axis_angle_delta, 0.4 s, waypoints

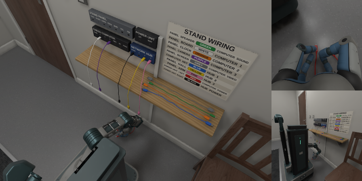R 144 -440 54, 42 48 -77, 18 -87 -45, 22, tips 0 -14 157, 21 0 124, 0 27 158, -26 0 158. Base. Camera -399 66 1693, 35 -50 -80, -82 -58 0

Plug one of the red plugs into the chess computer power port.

position: 1.5 1.8 -2.4; rotation: 0.78 -0.60 0.20 6.2; gripper: 2.2; thumb: 0.0 0.0 0.0; index: 0.0 0.0 0.0; middle: 0.0 0.0 0.0; ring: 0.0 0.0 0.1
base: 0.0 0.0 0.0
